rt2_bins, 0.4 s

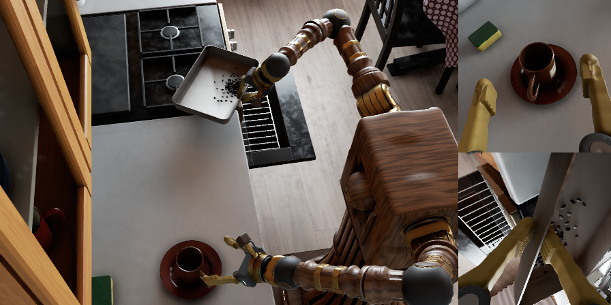R 407 -420 1000, 43 -26 -87, 74 -46 50, 3. L 559 160 1077, 69 -47 -55, -56 -83 0, 100. Camera 615 692 2330, -8 -56 -83, -99 14 0

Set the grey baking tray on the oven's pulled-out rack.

0 63 71 128 128 128 167 255 128 128 128 128 128 128 0
